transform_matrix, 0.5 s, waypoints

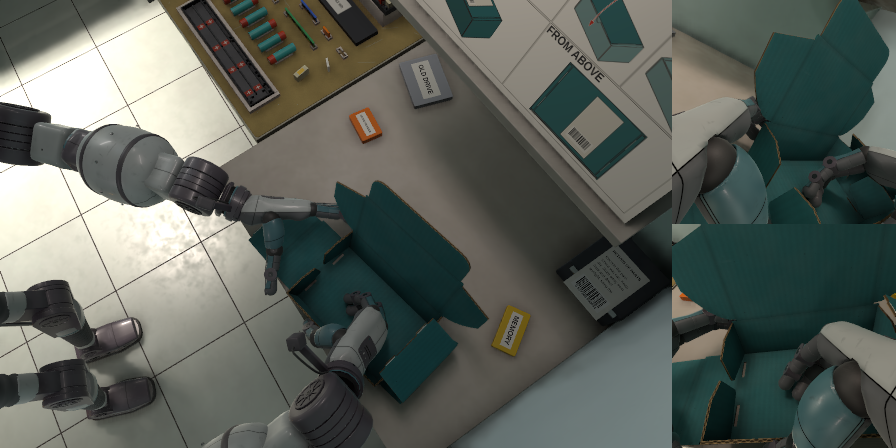R 744 -233 38, -30 54 -78, 95 17 -25, 60, tips 21 17 153, 30 99 154, 7 96 153. L 751 -146 47, 15 -91 -39, -98 -18 2, 119, tips 21 35 140, 30 -155 133, 5 -153 138. Base. Camera 753 -397 934, 6 33 -94, 94 -34 -6
right matrix: 0.003 0.954 -0.299 0.744 0.821 0.169 0.545 -0.233 0.570 -0.247 -0.783 0.038; gripper: 0.060; thumb: 0.021 0.017 0.153; index: 0.030 0.099 0.154; middle: 0.007 0.096 0.153
left matrix: 0.089 -0.984 0.153 0.751 -0.382 -0.176 -0.907 -0.146 0.920 0.023 -0.392 0.047; gripper: 0.119; thumb: 0.021 0.035 0.140; index: 0.030 -0.155 0.133; middle: 0.005 -0.153 0.138
base: 0.000 0.000 0.000

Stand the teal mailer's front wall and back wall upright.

right matrix: 0.011 0.951 -0.309 0.743 0.822 0.167 0.544 -0.233 0.569 -0.260 -0.780 0.033; gripper: 0.059; thumb: 0.021 0.020 0.153; middle: 0.006 0.098 0.154
left matrix: 0.096 -0.974 0.206 0.752 -0.377 -0.227 -0.898 -0.150 0.921 0.009 -0.389 0.045; thumb: 0.022 0.036 0.138; index: 0.031 -0.154 0.137; middle: 0.005 -0.152 0.140
